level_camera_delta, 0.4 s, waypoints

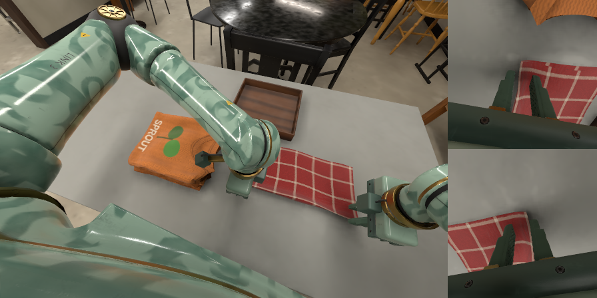R 308 427 89, 4 99 11, -32 12 -94, 23. L 47 428 173, 4 99 11, 31 -12 94, 23. Base. Camera 456, 0 84 54, 100 0 0

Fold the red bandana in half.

R498476495488500504505 L498476494488500504505 B500500500
